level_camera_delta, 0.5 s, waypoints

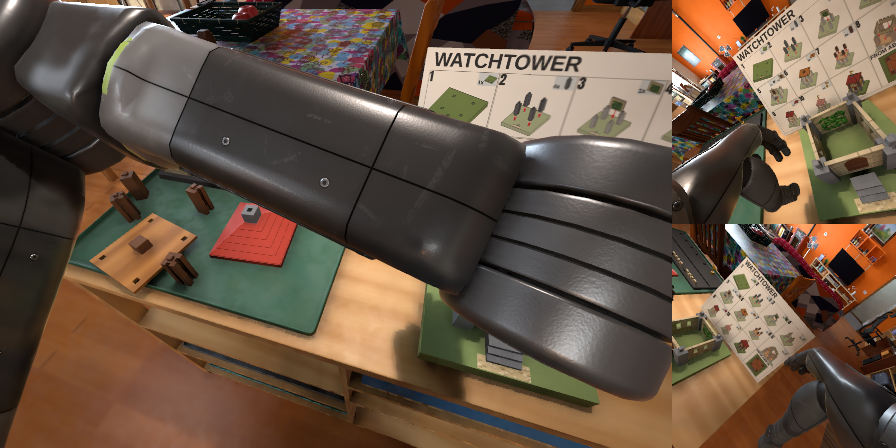R 468 111 100, 0 100 0, -5 0 100, 96, tips 15 -12 123, 21 106 124, 4 106 125, -13 107 122, -28 104 102. L 109 283 172, 3 100 4, -8 4 -100, 39, tips 15 -20 125, 24 -74 125, 6 -74 125, -10 -39 63, -21 -39 58. Base. Camera 417, -5 75 66, 100 6 0

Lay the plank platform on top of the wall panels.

R500499500500500500500t500500500 L303515556498448501499t500501500i500499500m500500500r500499502l500500502 B500500500
